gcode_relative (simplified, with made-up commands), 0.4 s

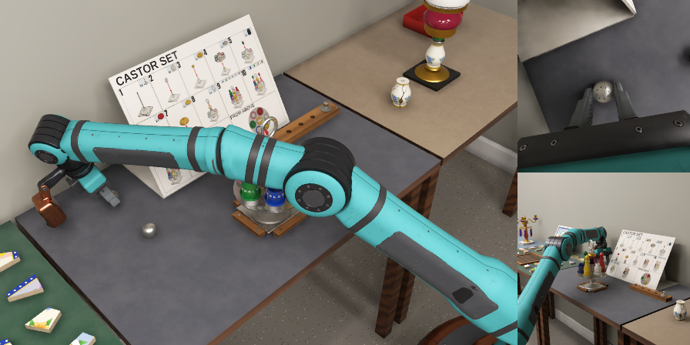R 748 702 18, 6 -37 -93, -98 -18 0, 30. Camera -358 830 1009, 68 -31 -66, -43 -90 -2

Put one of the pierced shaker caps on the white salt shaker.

G91 G1 X-6.3 Y-13.7 Z55.8 A0.0 B0.1 C-3.2 S1.4
